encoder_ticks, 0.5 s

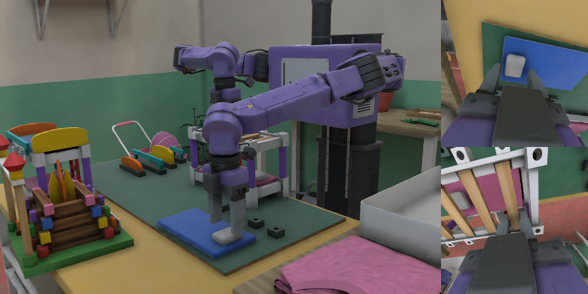R joints 100 40 89 122 -45 -110 116, 382 -84 180, 0 0 -100, 2 -100 0, 24. L joints 96 27 64 53 -45 -89 51, 652 258 65, 0 0 -100, 5 -100 0, 60. Torso joints 682. Base. Camera 1152 918 440, -58 -78 -25, -80 60 -3
3190,2508,3059,3440,1537,798,3367,24,3137,2357,2779,2651,1533,1033,2629,60,682,0,0,2048

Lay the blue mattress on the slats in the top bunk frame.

3193,2507,3060,3438,1541,797,3367,30,3105,2341,2769,2625,1523,1068,2601,28,682,0,0,2048
